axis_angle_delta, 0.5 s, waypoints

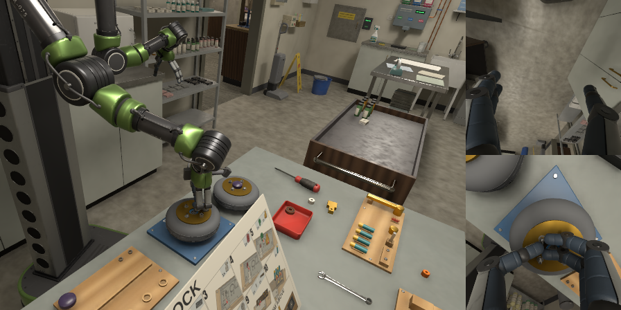R 594 -193 76, 1 -1 -100, 57 -82 1, 0, tips 0 -8 128, 12 10 131, -12 4 128. L 166 550 194, 4 13 -99, -98 17 -1, 126, tips 0 75 145, 12 -74 147, -12 -74 147. Base. Camera 781 -837 648, -14 85 -50, 97 23 12

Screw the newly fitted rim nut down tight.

right position: -0.2 0.8 -0.2; rotation: 0.01 0.00 -1.00 70.3; thumb: 0.0 0.3 -0.2; index: 0.0 -0.7 -0.3; middle: 0.0 0.1 0.1
left position: 0.0 0.0 0.0
base: 0.1 0.0 0.0
